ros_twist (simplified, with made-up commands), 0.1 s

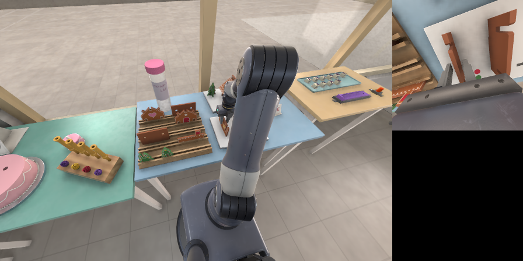R 471 -151 79, 0 0 -100, -5 -100 0, 27. Base. Head -14 53. Camera 13 135 668, 58 -14 -80, -24 -97 0

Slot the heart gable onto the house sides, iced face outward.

twist: {linear: {x: 0.002, y: 0.002, z: 0.030}, angular: {x: 0.00, y: 0.02, z: 0.00}}
gripper: {position: 0.027}
cmd_vel: {linear: {x: 0.000, y: 0.000}, angular: {z: 0.00}}
head: {pan: 0.00, tilt: 0.00}
